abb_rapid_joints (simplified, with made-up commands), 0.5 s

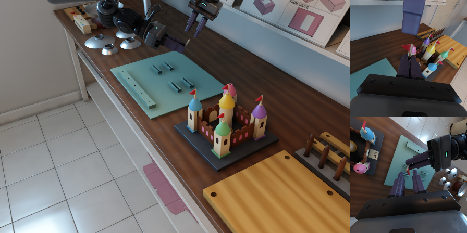R joints 78 -13 -98 77 -72 12 125, 285 194 313, -38 18 -91, -75 52 42, 24. L joints 15 66 -114 126 69 -7 -153, 246 204 249, 83 -39 -40, -43 -90 -1, 9. Torso joints 706. Base. Camera 67 -816 748, 11 78 -61, 98 -17 -4
T_ROB_R: MoveAbsJ [78.3,-13.0,-97.5,77.5,-71.8,12.4,124.8], v10, fine, tool0;
T_ROB_R: g_MoveTo 23.9;
T_ROB_L: MoveAbsJ [14.6,65.5,-114.4,126.1,69.4,-7.0,-153.3], v10, fine, tool0;
T_ROB_L: g_MoveTo 8.7;
Set_torso [705.6];
Set_base [0.0,0.0,0.0];

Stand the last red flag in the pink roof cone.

T_ROB_R: MoveAbsJ [75.8,-12.1,-98.5,75.2,-69.3,14.9,118.9], v40, fine, tool0;
T_ROB_L: g_MoveTo 6.7;
Set_base [-0.1,0.0,0.0];
